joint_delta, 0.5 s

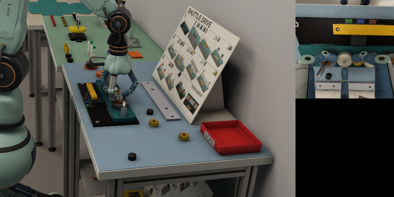R joints 16 -8 128 4 49 -79, 298 -84 38, 1 0 -100, 49 87 0, 38, tips 0 -28 133, 23 13 133, -22 13 132. Torso joints 147. Base. Camera -41 -1401 639, 29 87 -40, 95 -29 8

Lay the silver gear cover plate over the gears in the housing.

R501495496500509500509t500497500i504503500m495503500 B500500500
